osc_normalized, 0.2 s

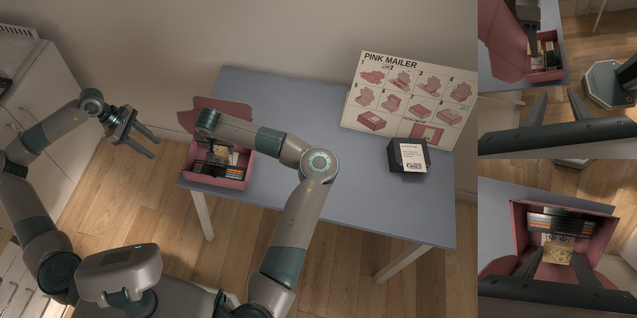R 636 3 92, 26 1 -97, -3 100 0, 69. L 559 220 140, 2 -57 -82, -100 -3 0, 50. Base. Camera -22 -260 1207, 49 15 -86, 24 -97 -3

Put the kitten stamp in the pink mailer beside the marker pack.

[0.017, -0.003, -0.166, 0.000, 0.000, 0.000, 0.14, 0.000, 0.000, 0.000, 0.000, 0.000, 0.000, 0.22, 0.000, 0.000, 0.000]
